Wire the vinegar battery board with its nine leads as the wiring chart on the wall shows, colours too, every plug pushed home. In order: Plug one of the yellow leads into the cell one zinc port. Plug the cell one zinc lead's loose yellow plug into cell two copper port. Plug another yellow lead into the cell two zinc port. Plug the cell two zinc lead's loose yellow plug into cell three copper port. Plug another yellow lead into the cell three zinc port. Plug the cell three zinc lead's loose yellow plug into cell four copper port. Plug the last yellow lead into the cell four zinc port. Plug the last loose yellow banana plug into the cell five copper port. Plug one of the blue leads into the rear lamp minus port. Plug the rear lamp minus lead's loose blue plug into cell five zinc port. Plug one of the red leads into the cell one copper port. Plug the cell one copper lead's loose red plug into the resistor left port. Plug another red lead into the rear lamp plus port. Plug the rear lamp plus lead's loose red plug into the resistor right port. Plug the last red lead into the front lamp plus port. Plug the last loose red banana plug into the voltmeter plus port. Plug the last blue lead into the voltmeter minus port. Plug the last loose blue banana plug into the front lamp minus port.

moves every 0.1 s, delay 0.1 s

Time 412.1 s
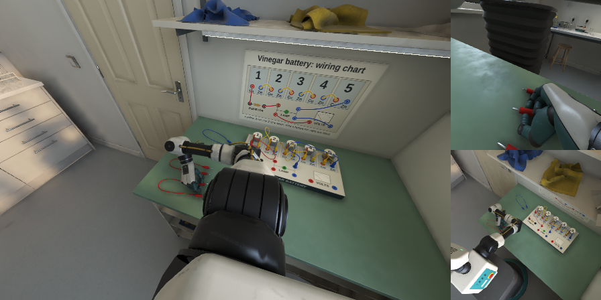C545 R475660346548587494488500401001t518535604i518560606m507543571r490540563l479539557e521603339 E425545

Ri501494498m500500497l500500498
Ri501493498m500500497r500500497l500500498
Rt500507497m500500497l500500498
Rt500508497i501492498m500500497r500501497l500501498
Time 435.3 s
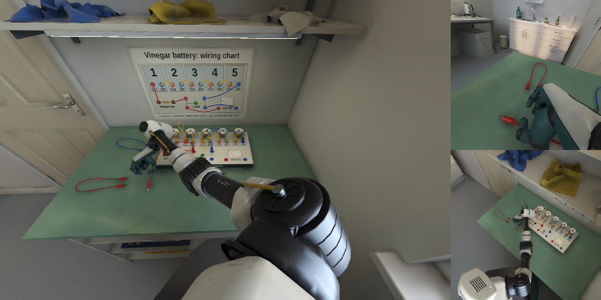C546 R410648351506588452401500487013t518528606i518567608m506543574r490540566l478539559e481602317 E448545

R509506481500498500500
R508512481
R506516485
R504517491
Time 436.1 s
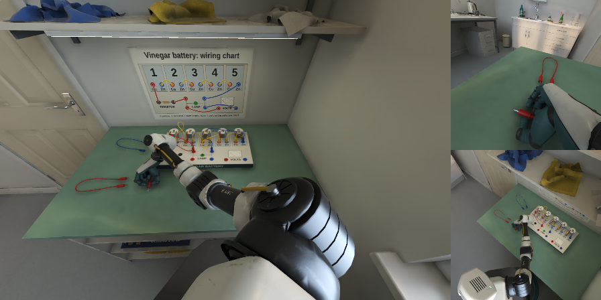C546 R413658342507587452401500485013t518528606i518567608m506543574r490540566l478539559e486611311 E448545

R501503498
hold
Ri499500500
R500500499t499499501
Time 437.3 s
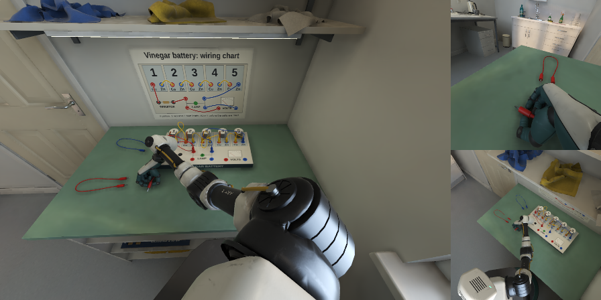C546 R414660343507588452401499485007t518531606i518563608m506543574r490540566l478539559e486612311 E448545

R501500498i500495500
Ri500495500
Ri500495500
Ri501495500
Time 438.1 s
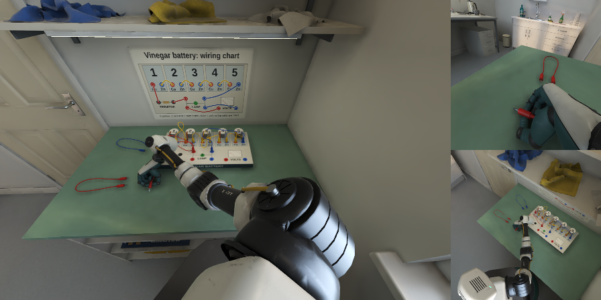C546 R414660342507588452401500485004t518530606i519554608m506543574r490540565l479539559e486612311 E448545

Rt500509497i502490495m500500497r500500497
Rm500500497r500500497l501500498
Rt500509496i501489495m500500497r500500497l500500498
Ri501488494m500500497r500500497l500500498
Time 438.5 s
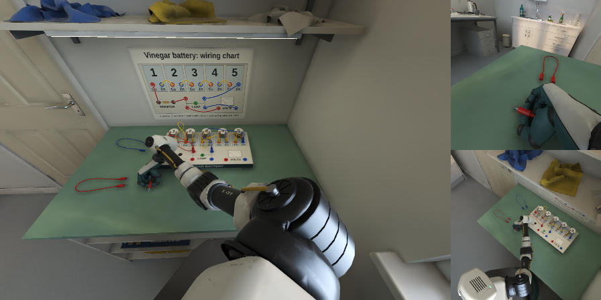C546 R414660342507588452401500485002t519533606i520555608m506545570r490540562l479540556e486612311 E448545

hold
Rt500510495m500500497r500501497l500501498
Rt500512493i503487492m500500497l500501498
R501499498t501515491i504484490m500500497
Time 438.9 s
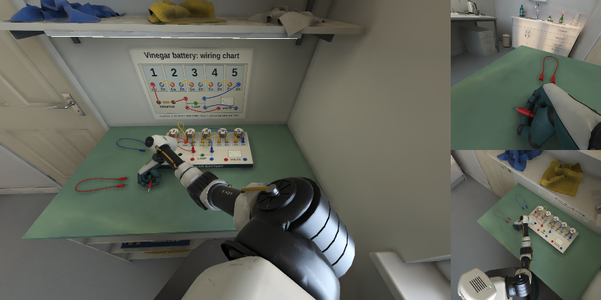C546 R414660342507588452401499485002t519533607i519554608m506545567r490540559l479540553e486612311 E448545

R501497498m500500497r500501499l500501499
R501491498500500500500l500501499
R501482499500499502500t500511495i503487493m500500498r499501499l500501499
R501465501503495507500t500506497i502491495r499501499
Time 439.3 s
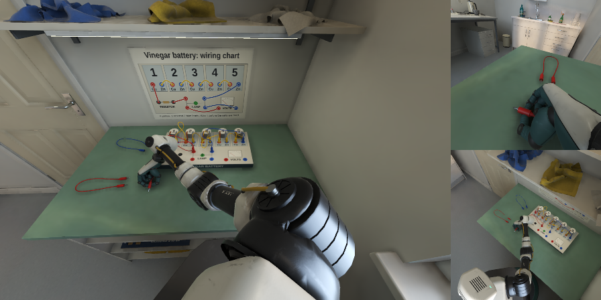C546 R415659342507587452401500485001t519534606i519554608m507545564r490542557l478541552e487612311 E448545

R501451502507490513500
R502443503513485519500i502490495r500501499
R503443503517481522500t500509495i501488493
R503443503521480524500t500510495i500487492
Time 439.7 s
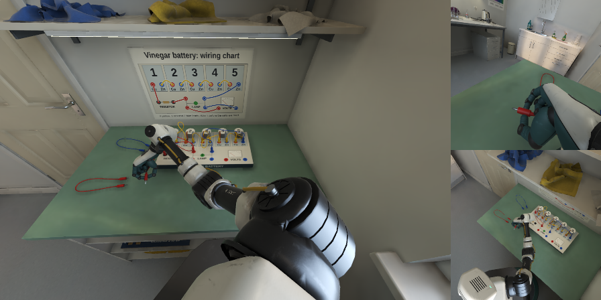C546 R415642344497592462405485472001t519534606i521555609m507545563r490542556l478542551e491613313 E448545

R502445503522480524500t501512494i501485491
R501446503523481524500t501513493i503484489
R500445504524483524500t501515492i503483488
R499447504525485523500i504482488
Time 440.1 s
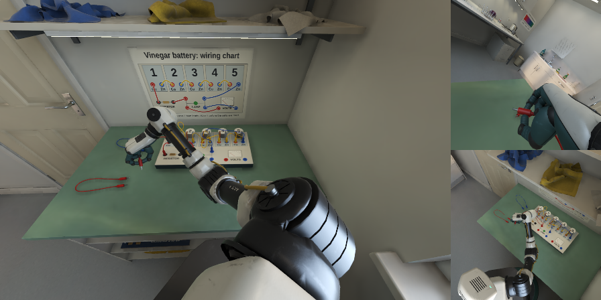C546 R414619347471595488426470439001t518534606i519554609m507545562r490543556l478542551e495612318 E448545

R500454505526486523500
R503479509526488520500
R506508512524490516500
R509534514518493509500
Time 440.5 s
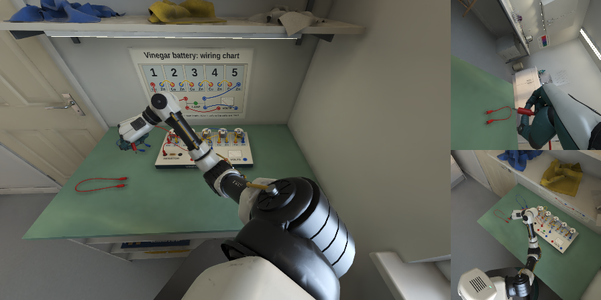C546 R414601351442580513451478416000t518534606i519554609m507545562r490543556l478542551e499610322 E448545

R512547515513496505500t501511495i503486491
R514552516509499503500t500507497i502490494
R517550519507500502500
R522543525506501501500
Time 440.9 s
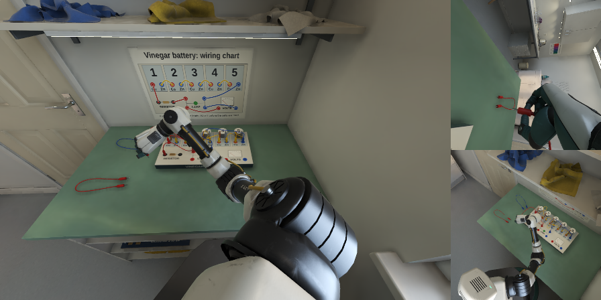C546 R418619358433570524458491410000t518534606i519554610m507545562r490543556l478542551e510616319 E448545

R527536531506503500500
R532526535505503500500
R535518537504503499500
R532513533
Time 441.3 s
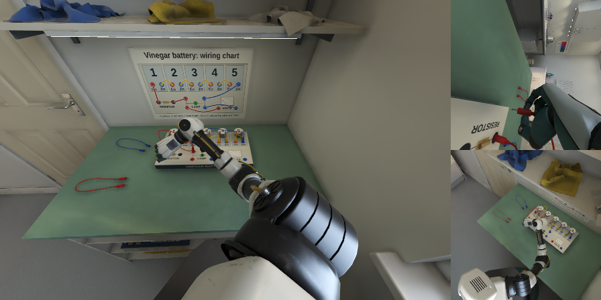C546 R428635371433567532456498410001t517534606i520554610m507546563r490543556l478542551e522616322 E448545

R526511526501501500500
R518508518
R512504511
R507502505
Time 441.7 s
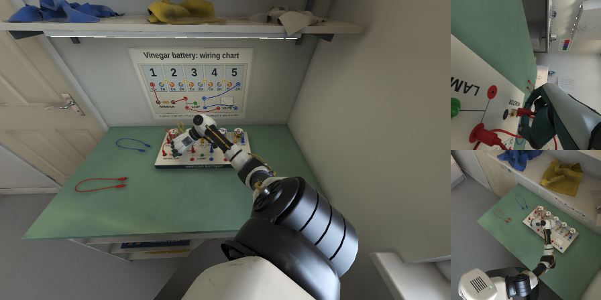C546 R439640383434567534454500411001t517534606i520554610m507546563r490543556l478542551e528611327 E448545

R504500503
hold
hold
hold
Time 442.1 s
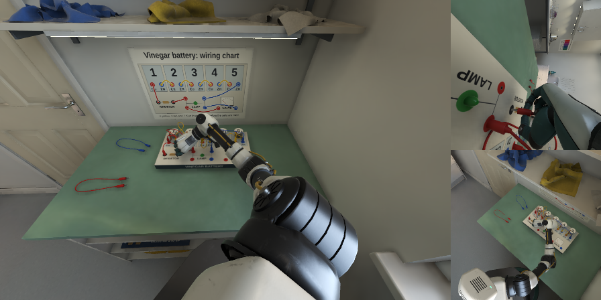C546 R442642386434567534454500411001t517534606i520554610m507546563r490543556l478542551e528610328 E448545

hold
R499497499
R498497499
R496498499
R495500499
R495501499
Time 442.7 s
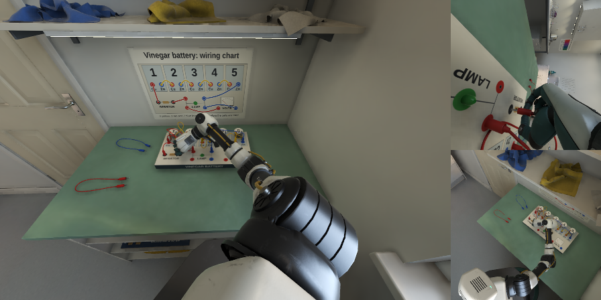C546 R441641386434567534454500411001t517534606i520554610m507546563r490543556l478542551e527610328 E448545

R495501499
R495500498
R495500498
R496501499
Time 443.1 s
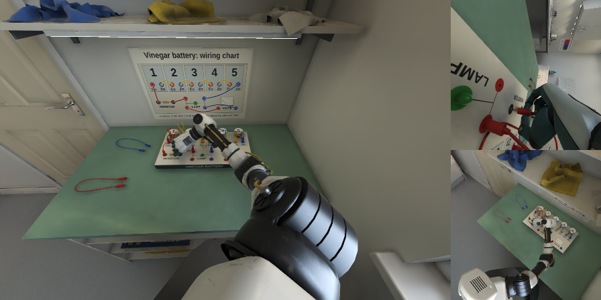C546 R438642386434567534454500411001t517534606i520554610m507546563r490543556l478542551e524610327 E448545

R496501499
R496500499
R497501499
hold
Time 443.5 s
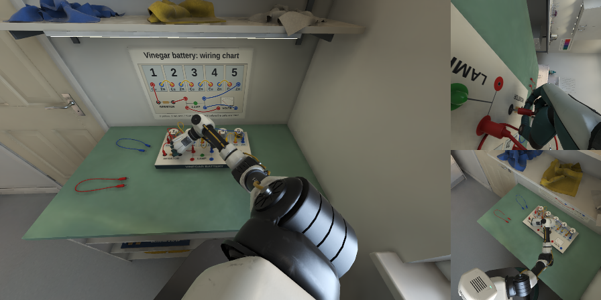C546 R437643386434567534454500411001t517534606i520554610m507545563r490543556l478542551e522610327 E448545

Rt502508496i501489493
R502500499t502509495i501488492
R504499499t503511495i502486491
R506500499t503512494i502485490
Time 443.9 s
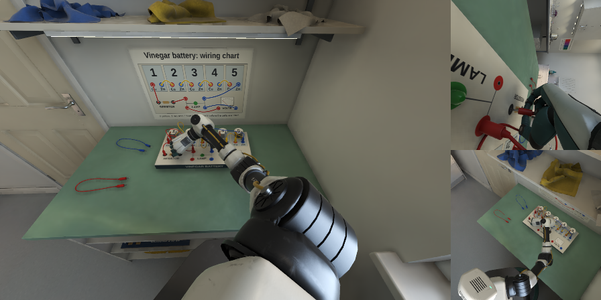C546 R436644386434567534454500411000t516535606i520554609m507545562r490543556l478542551e522610327 E448545

R507500500t503514493i503484489
R506498499t502511495i503487492
R505499499
R504499499t502513493i503485490
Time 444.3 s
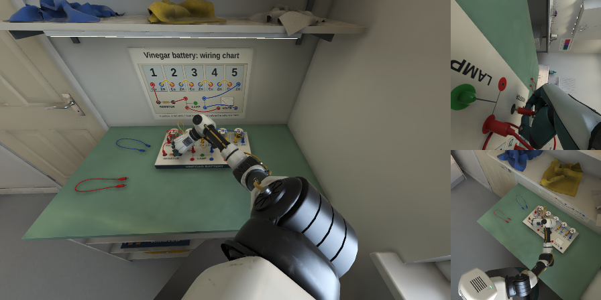C546 R438644386434567534454500411000t517534606i519553609m507545562r490543556l478542551e524610327 E448545

Rt502514492i504484488
Rt502516491i504482487
hold
hold
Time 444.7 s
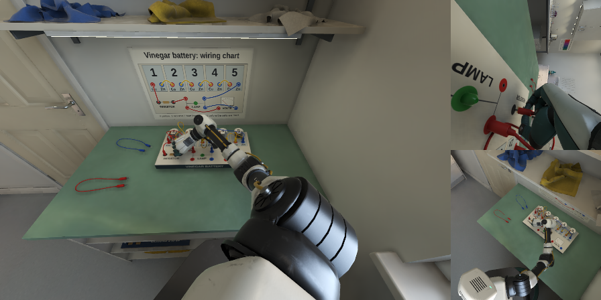C546 R439644386434566534454500411000t517535606i519554609m507545562r490543556l478542551e525610327 E448545

R502501499t503518489i505480485
R502504499t504523486i506477481
R503506499t504523485i506476480
R503507499
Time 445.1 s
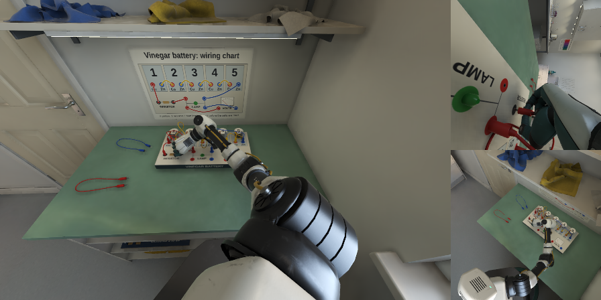C546 R439645386433566534454500411000t516535606i519553609m507546561r490543556l478542551e524610327 E448545

R503510499
R504512499t505523485
R504512499
R505514499
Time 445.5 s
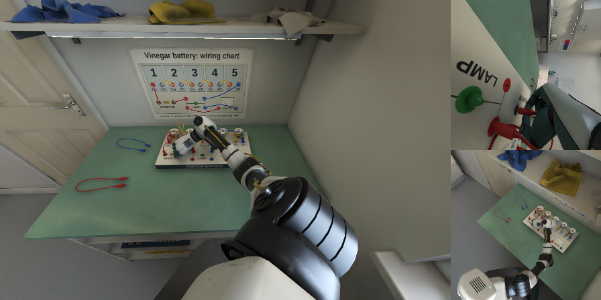C546 R438646387433566535454500411000t516535606i519552608m506546561r490543556l478542551e524611328 E448545

R505515499
hold
hold
hold
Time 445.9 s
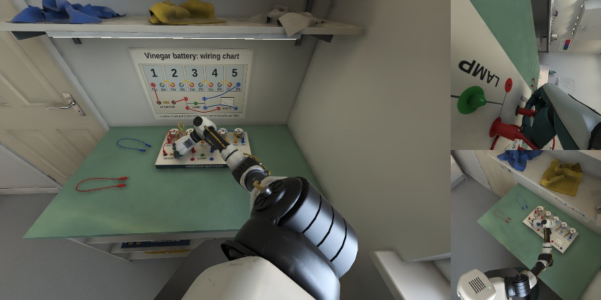C546 R438647387433566535454500411000t515535606i519552608m506546560r490543556l478542551e523611328 E448545

R506511498
hold
R507507498
R506501498
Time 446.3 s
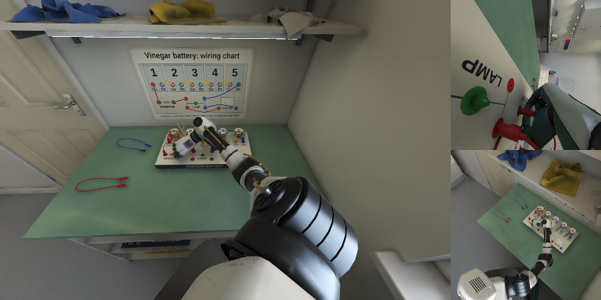C546 R438648387433566535454500411000t515535606i519552608m506546561r490543556l478542551e523611327 E448545

R505496498t506524484
R504495498
R504496498
R504496498
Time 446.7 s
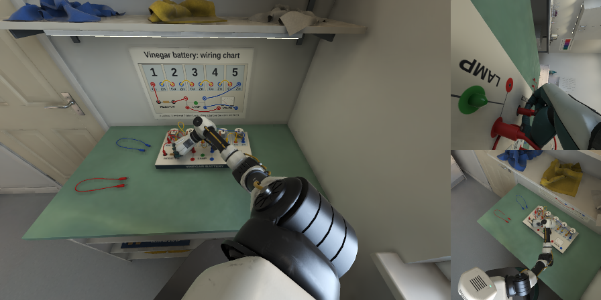C546 R439647386434567534454500411000t516536607i519552608m507546562r490543556l478542551e524611326 E448545

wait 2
R504498498
R504501498
R504503498
R504506498
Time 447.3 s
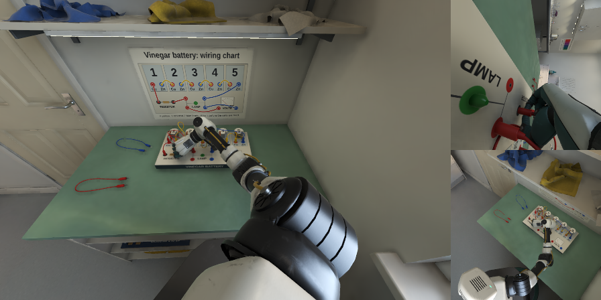C546 R438647386433566534454500411000t516536607i519552608m507546561r490543556l478542551e524611326 E448545

R504509498
R505511498
R505514498
R505516498
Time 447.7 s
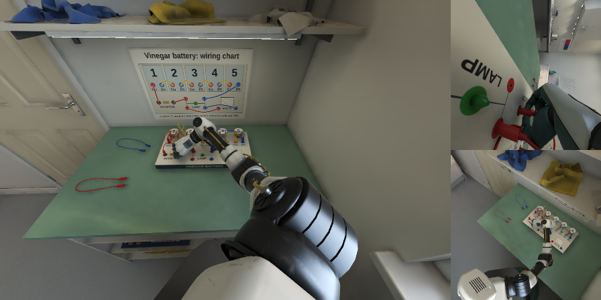C546 R438648387433566535454500411000t515536606i519551608m506546560r490543556l478542551e522611327 E448545

R506517498
Rt507524483i505479484
hold
hold
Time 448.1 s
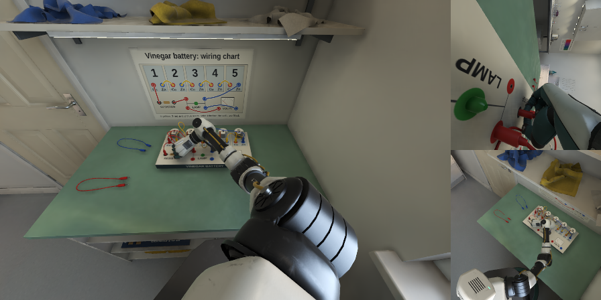C546 R437648387433566535454500411000t512539606i520547606m506545559r490543555l478542551e522611328 E448545

Rt509523483i505481482
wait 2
R510512501t510521484m500500502
R510506501t510518488i504486487m500498503r500500501l500499501
R510499502t508506495i501499496m500498507r500500503l501498504
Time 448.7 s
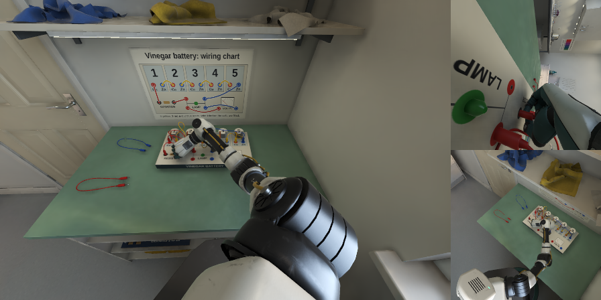C546 R437649387433566535454501411000t511542605i520546606m506546559r490543555l478542551e522612327 E448545

R510498502t505492501i498515501m500498512r500498508l501498506
R509498501t504487501i498518501m500497512r500498506l501498507
R509498500t505486500i497516501m499499515
R507499498t507491498i498508501m499500512r500500502l500500502
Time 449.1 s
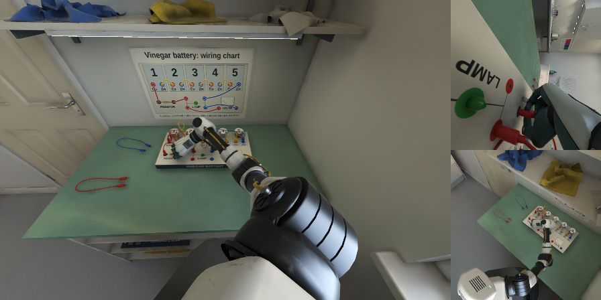C546 R439647386434566535454500411003t512533608i519559606m507544565r490541562l479539557e524611327 E448545

R503494497t504497500i500502501m500502508r500500502l500500501
R505486494t501501500r500500502
R514471491499500498500i500499500m500500501r500500502
R523457488498499495500m500500498
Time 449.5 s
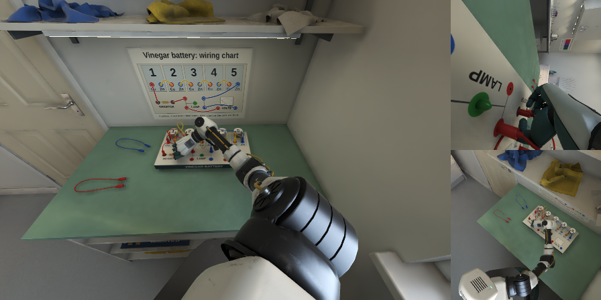C546 R441645385434567534454500411014t518526607i518566608m506544578r490541565l478539559e527611326 E448545

R530450486497498491500
R534452485496497487500m500500498
R541463483495496483500m500499498
R548474481494496481500
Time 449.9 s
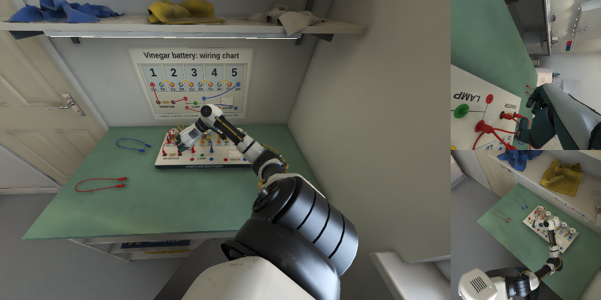C546 R452628380442575531456502410012t518528607i517566608m506544576r490541566l479539559e541603331 E448545

R553486479494496479500
R554494479493496478500
R554503479493495478500
R552511480493495479500
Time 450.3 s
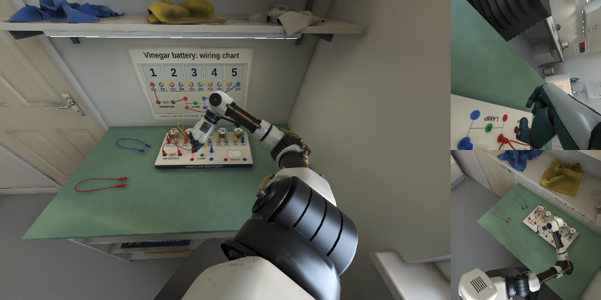C546 R475621372465591521462507408012t517528607i517566608m506543574r490541566l479539559e556588335 E448545

R546524482494496480500
R539535484494497481500
R528543488495497484500
R519543491496498488500
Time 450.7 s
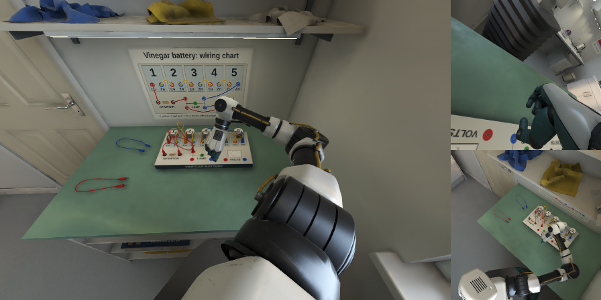C546 R495631364492599512470509405012t517528607i517566608m506543574r490541566l479539559e564583334 E448545

R512533494498499492500
R507520496499499496500
R503508498
hold
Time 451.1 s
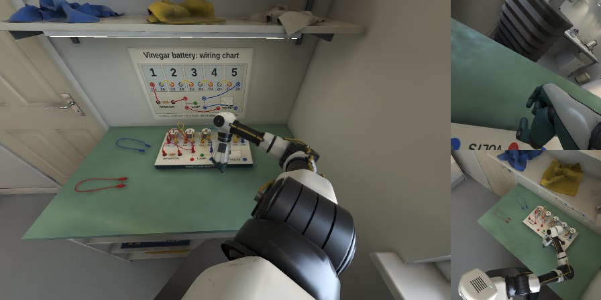C546 R502646361504600507474508404012t517528607i517566608m506543574r490541566l479539559e561594329 E448545

hold
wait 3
R499499500
hold
hold
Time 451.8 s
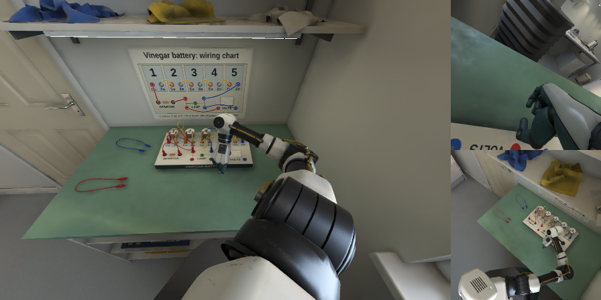C546 R502647362504600507474508404012t517528607i517566608m506543574r490541566l479539559e560595329 E448545

R499498499
hold
B500500501
B503502509
B509505524
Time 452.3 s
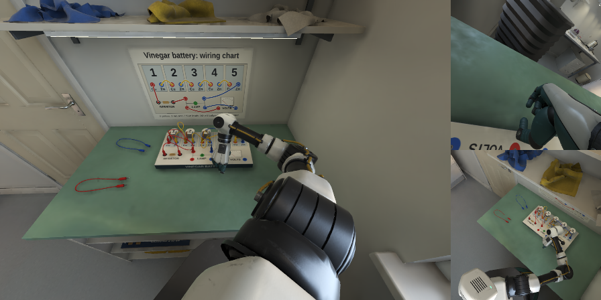C546 R502647362504600507474508404012t517528607i517566608m506543574r490541566l479539559e560595329 E448545

B515509540
R495499500500500499500 B519512554
B522515564
B524516569
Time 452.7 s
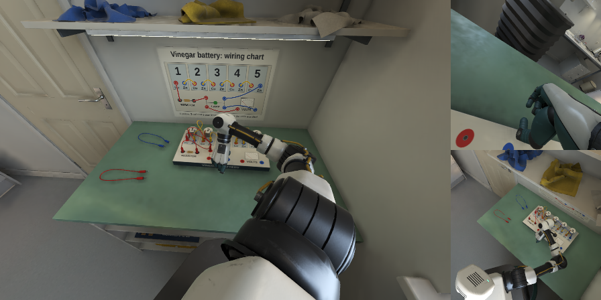C546 R501647362504600507474508404012t517528607i517566608m506543574r490541566l479539559e562596327 E448545

B524515568
B522514564
R502499499 B519512555
B514509541
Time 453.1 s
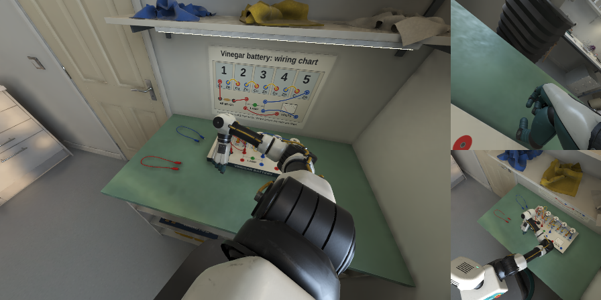C546 R502647361504600507474508404012t517528607i517566608m506543574r490541566l479539559e564596327 E448545

B509506525
B504502511
B504501512
B509501526
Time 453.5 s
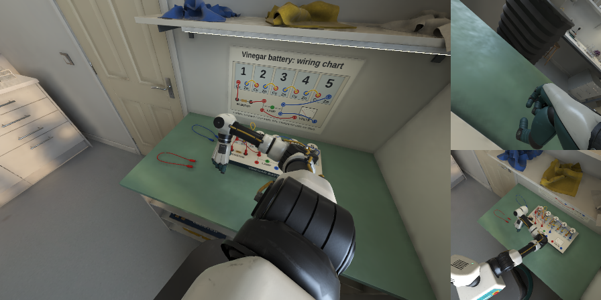C546 R503647362504600507474508404012t518528607i517566608m506543574r490541566l479539559e562595329 E448545

B517502542
B523503555
B526505564
B527505568
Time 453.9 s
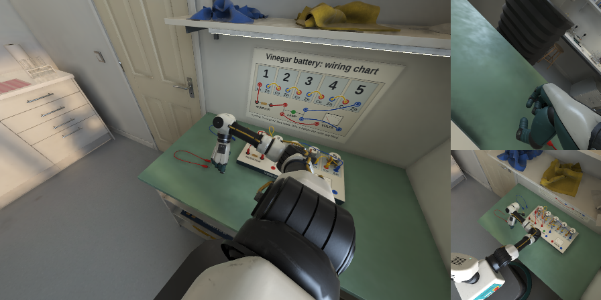C546 R501647362504600507474508404012t518528607i517566608m506543574r490541566l479539559e562596327 E448545

B527505569
B525505563
B521504554
B516503541
